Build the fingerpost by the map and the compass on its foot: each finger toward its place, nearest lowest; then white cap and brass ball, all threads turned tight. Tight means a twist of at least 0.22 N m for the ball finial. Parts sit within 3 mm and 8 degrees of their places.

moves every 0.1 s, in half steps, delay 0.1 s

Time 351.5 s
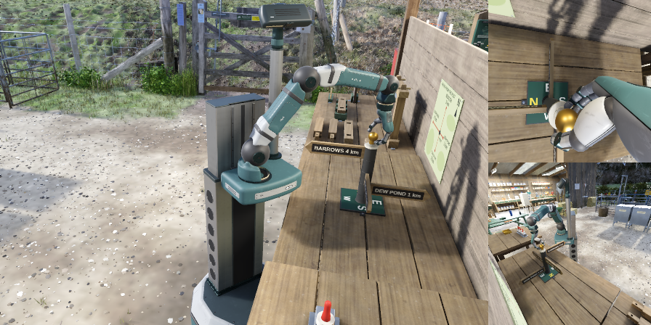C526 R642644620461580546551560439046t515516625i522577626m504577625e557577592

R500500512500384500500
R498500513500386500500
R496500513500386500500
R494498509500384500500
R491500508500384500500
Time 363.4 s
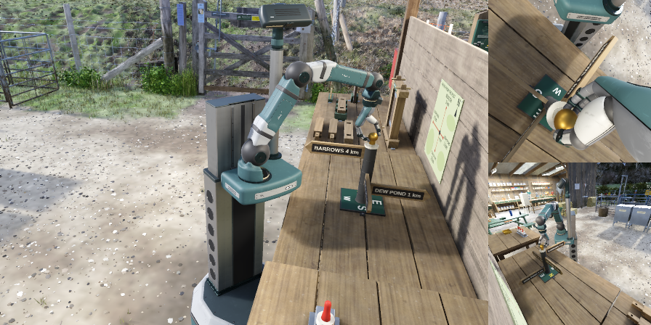C526 R640645619555580476426560531032t514523624i521569625m504571625e551574596

R504500511500618498500
R506500509500618498500i500491498
R508500509500618498500
R509500506500618500500t503516496
R511500502500618500500
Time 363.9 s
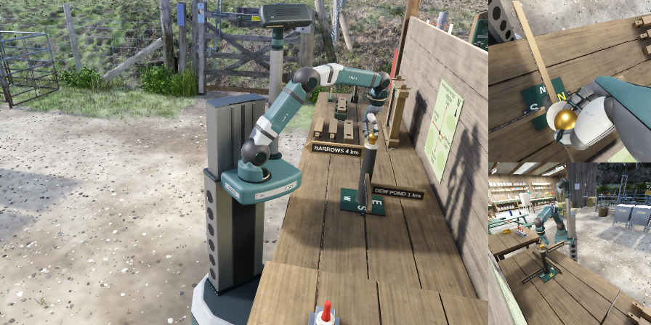C526 R640645620506580440491560579033t514522624i521569625m504571625e559580599

R510500500500618500500t504515497i499493499m501496499
R510500498500616498500
R509500496500616498500
R507500493500618500500
R506500491500618500500
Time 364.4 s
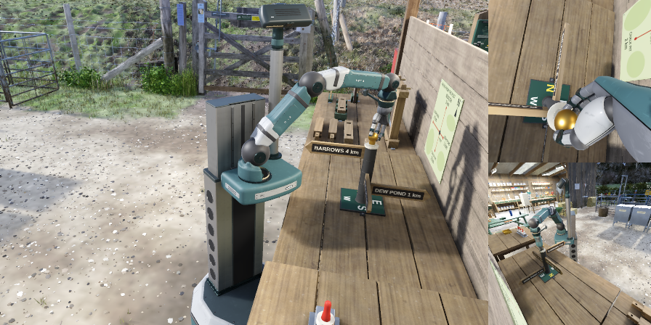C526 R640645621451580465565560547033t514522624i521569625m504571625e564583597

R504498489500620500500
R502498489500618500500t503514497i500494498
R500500490500618500500t503513497
R496500489500616500500
R494500489500616500500
